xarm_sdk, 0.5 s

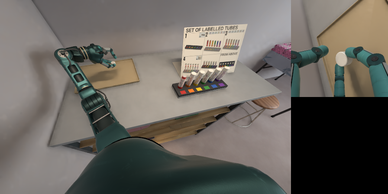R 695 4 115, 29 -64 -71, -28 65 -71, 34, tips 0 -32 152, 18 11 155, -20 11 155. Base. Head -18 53. Camera 100 -23 484, 56 -19 -80, -32 -95 0
arm.set_servo_cartesian([695.4, 4.3, 115.4, -135.1, 0.2, -156.0])
arm.set_gripper_position(194)
arm.move_thumb(0.0, -31.5, 152.5)
arm.move_index(18.4, 10.6, 154.9)
arm.move_middle(-19.8, 11.4, 155.3)
base.move(0.0, 0.0, 0.0)
head.move(-18.4, 53.5)

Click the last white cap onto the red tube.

arm.set_servo_cartesian([637.5, -74.0, 139.8, -134.9, -0.3, -177.7])
arm.set_gripper_position(110)
arm.move_index(8.5, 5.2, 151.1)
arm.move_middle(-8.9, 5.5, 151.1)
